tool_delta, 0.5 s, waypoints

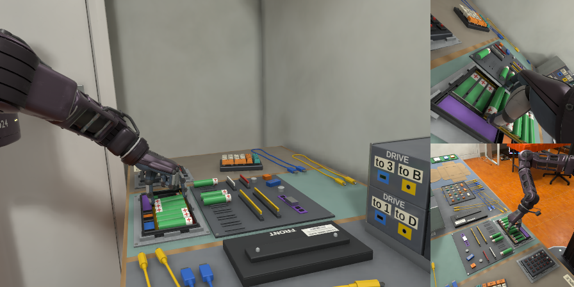R -119 264 658, 7 100 2, 97 -8 25, 41, tips 13 3 105, 12 75 106, 5 38 53, -9 35 47, -18 35 43. Base. Camera 290, -1 22 98, 100 5 0

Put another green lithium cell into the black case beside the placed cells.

R500499504508500500485t500513500i501486500m500500500r500500500l501499501 B500500500
